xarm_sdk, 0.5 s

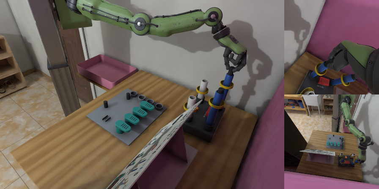R 582 -698 293, 4 -10 -99, 46 -88 11, 13, tips 15 32 124, 23 60 125, 6 59 126, -10 43 56. Base. Camera -30 -1159 662, 31 73 -61, 92 -39 0
arm.set_servo_cartesian([581.6, -697.8, 292.9, 173.8, 0.6, 27.7])
arm.set_gripper_position(112)
arm.move_thumb(15.0, 32.2, 124.3)
arm.move_index(23.3, 60.3, 125.3)
arm.move_middle(6.0, 59.4, 125.8)
arm.move_ring(-9.8, 42.6, 55.6)
base.move(0.0, 0.0, 0.0)

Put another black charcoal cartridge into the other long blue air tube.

arm.set_servo_cartesian([581.4, -697.8, 287.7, 173.9, 0.7, 27.6])
arm.set_gripper_position(1)
arm.move_thumb(16.7, 50.2, 118.3)
arm.move_index(21.6, 51.0, 122.2)
arm.move_middle(5.7, 49.6, 121.7)
arm.move_ring(-9.8, 41.9, 56.3)
